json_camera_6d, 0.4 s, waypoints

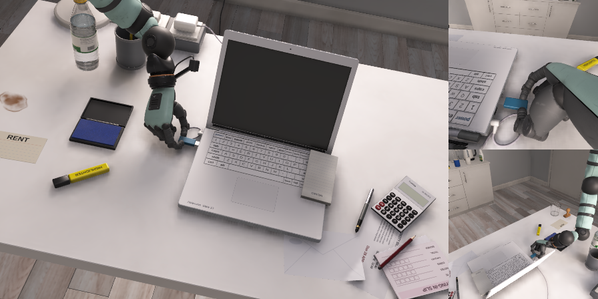R -99 -16 1204, 39 72 58, -37 70 -62, 6, tips 16 30 108, 22 58 110, 5 45 62, -12 43 56, -28 41 51. Base. Camera 1628, 11 -66 -74
{"arm": {"position": [-0.099, -0.016, 1.204], "rotation": [0.844, -0.028, -0.536, -0.369, 0.695, -0.617], "gripper": 0.006, "thumb": [0.016, 0.030, 0.108], "index": [0.022, 0.058, 0.110], "middle": [0.005, 0.045, 0.062], "ring": [-0.012, 0.043, 0.056], "little": [-0.028, 0.041, 0.051]}, "base": [0.000, 0.000, 0.000]}

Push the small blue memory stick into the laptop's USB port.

{"arm": {"position": [-0.097, -0.016, 1.204], "rotation": [0.843, -0.025, -0.537, -0.369, 0.699, -0.612], "gripper": 0.000, "thumb": [0.017, 0.038, 0.106], "index": [0.021, 0.051, 0.106], "middle": [0.005, 0.045, 0.062], "ring": [-0.012, 0.043, 0.056], "little": [-0.028, 0.041, 0.051]}, "base": [0.000, 0.000, 0.001]}
